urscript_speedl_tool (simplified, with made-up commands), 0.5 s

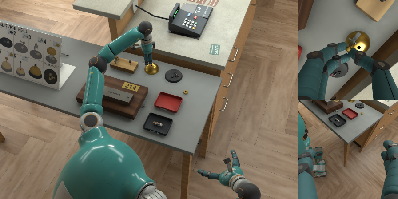R 206 1249 659, -29 55 78, 90 -11 41, 126, tips 0 -75 146, 12 74 147, -12 74 147. L -74 1413 1382, 0 100 0, -13 0 99, 0, tips 0 9 145, 12 -10 147, -12 -2 144. Base. Camera 1520, -4 79 62, 100 5 0

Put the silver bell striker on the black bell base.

right: speedl(in_tool([0.000, 0.000, 0.000, 0.00, 0.00, 0.00]), a=5)
right: rq_move(0)
right: set_thumb([0.000, 0.000, 0.000])
right: set_index([0.000, 0.000, 0.000])
right: set_middle([0.000, 0.000, 0.000])
left: speedl(in_tool([0.000, 0.000, 0.000, 0.00, 0.00, 0.00]), a=5)
left: rq_move(255)
left: set_thumb([0.000, 0.000, 0.000])
left: set_index([0.000, 0.000, 0.000])
left: set_middle([0.000, 0.000, 0.000])
set_base([0.000, -0.004, -0.253])
